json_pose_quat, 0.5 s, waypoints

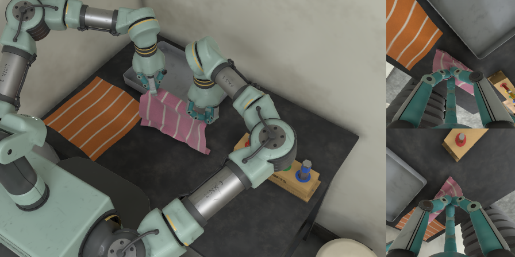R 501 -112 185, 0 0 -100, -98 -18 0, 2, tips 0 -6 147, 3 7 147, -11 5 141. L 517 85 185, 0 0 -100, 94 -34 0, 6, tips 0 7 147, 0 -8 148, -17 -8 143. Base. Camera -114 -519 1153, 47 35 -81, 54 -84 -5
{"right": {"position": [0.501, -0.112, 0.185], "rotation": [0.002, 0.767, -0.641, -0.001], "gripper": 0.002, "thumb": [0.000, -0.006, 0.147], "index": [0.003, 0.007, 0.147], "middle": [-0.011, 0.005, 0.141]}, "left": {"position": [0.517, 0.085, 0.185], "rotation": [0.002, -0.819, -0.573, 0.001], "gripper": 0.006, "thumb": [0.000, 0.007, 0.147], "index": [0.000, -0.008, 0.148], "middle": [-0.017, -0.008, 0.143]}, "base": [0.000, 0.000, 0.000]}

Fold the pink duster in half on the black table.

{"right": {"position": [0.419, -0.105, 0.110], "rotation": [0.002, 0.767, -0.641, -0.002], "gripper": 0.007, "thumb": [0.000, 0.010, 0.138], "index": [-0.018, -0.010, 0.131], "middle": [-0.004, 0.003, 0.138]}, "left": {"position": [0.435, 0.092, 0.110], "rotation": [0.002, -0.820, -0.573, 0.001], "gripper": 0.010, "thumb": [0.000, -0.009, 0.137], "index": [-0.020, 0.011, 0.131], "middle": [-0.008, -0.004, 0.139]}}
